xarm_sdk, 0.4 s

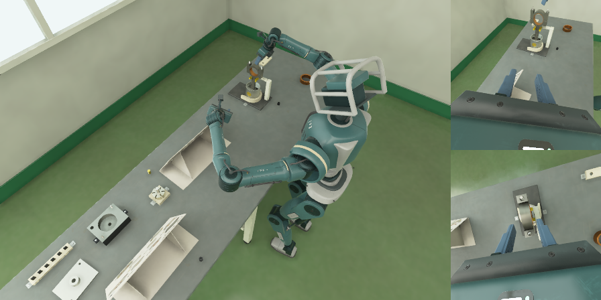R 639 -349 321, 37 1 -93, 0 -100 -1, 44. L 545 119 348, 35 -77 -54, -94 -27 -22, 40. Base. Camera -95 922 1409, 36 -46 -81, -79 -61 -1
right.set_servo_cartesian([638.7, -349.3, 321.4, -179.3, -21.9, -0.2])
right.set_gripper_position(339)
left.set_servo_cartesian([545.3, 118.9, 347.6, -157.8, -54.5, -92.1])
left.set_gripper_position(307)
base.move(0.0, 0.0, 0.0)

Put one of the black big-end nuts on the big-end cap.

right.set_servo_cartesian([636.3, -349.8, 327.5, -179.2, -21.7, -0.2])
left.set_servo_cartesian([506.7, 182.0, 330.5, -183.2, -57.8, -60.8])
base.move(-0.2, 0.1, 0.0)
